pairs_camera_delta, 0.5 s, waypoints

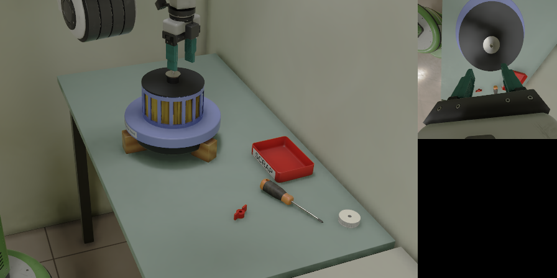R -73 -206 1639, -4 84 54, 63 -40 67, 60. Base. Camera 998, 3 -84 -54

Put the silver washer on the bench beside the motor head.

position x=-25 y=-4 z=+47 rotation rx=+0.2 ry=-0.1 rz=+0.1 | base forward=+0 left=+0 turn_left=+0.0
